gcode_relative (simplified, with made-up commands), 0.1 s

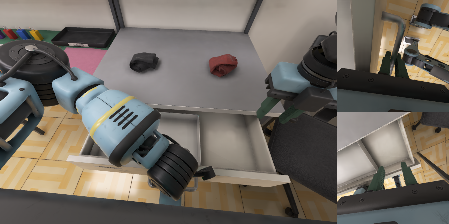R 432 -223 232, 0 0 -100, -19 -98 0, 40. L 284 3 33, -2 0 -100, -100 0 2, 12. Base. Head 5 55. Camera 231 6 503, 57 5 -82, 8 -100 0

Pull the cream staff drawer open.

T2 G91 G1 X-2.4 Y-0.2 Z0.0 A0.2 B0.5 C0.0 S5.9
